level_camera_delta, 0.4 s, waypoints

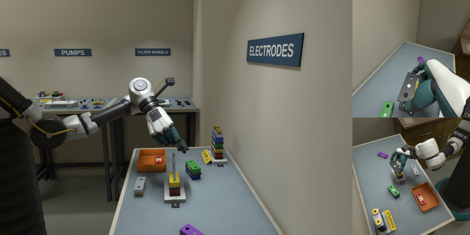R 11 280 729, 53 84 9, 15 1 -99, 52, tips 15 1 125, 16 91 125, 6 45 63, -10 41 57, -22 41 51. Base. Camera 432, 0 26 97, 100 0 0

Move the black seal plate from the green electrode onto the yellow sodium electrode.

R477498462500511500485t500515500i501486501m500500500r500501499l500500499 B500500500
